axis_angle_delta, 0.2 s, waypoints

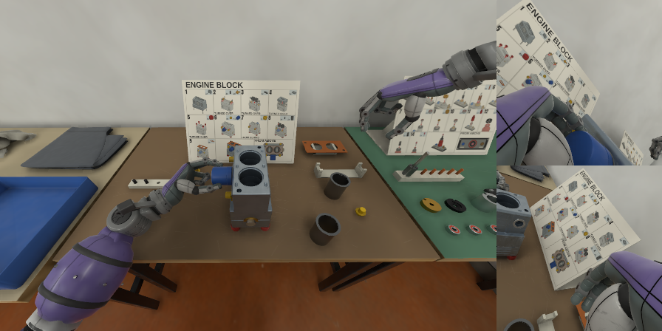R 531 -317 1043, 0 0 -100, 71 71 0, 38, tips 15 20 124, 24 73 125, 6 74 125, -10 40 66. L 470 81 940, 2 -100 0, -98 -2 -21, 42, tips 15 -18 124, 24 -75 125, 6 -75 126, -10 -43 56. Base. Head 0 45. Camera 182 0 1266, 71 0 -71, 0 -100 0

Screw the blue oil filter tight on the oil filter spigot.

right position: 0.0 0.0 0.0; gripper: 3.9; thumb: 0.0 0.0 0.0; index: 0.0 -0.1 0.0; middle: 0.0 0.0 0.0; ring: 0.0 0.0 -0.1
left position: -0.1 0.0 -0.1; rotation: -0.64 0.70 -0.31 0.6; gripper: 2.7; thumb: -0.1 -0.9 -0.1; index: -0.1 0.4 0.0; middle: 0.0 0.6 -0.1; ring: 0.0 0.1 0.1
base: 0.0 0.0 0.0
head: 0.0 -0.1
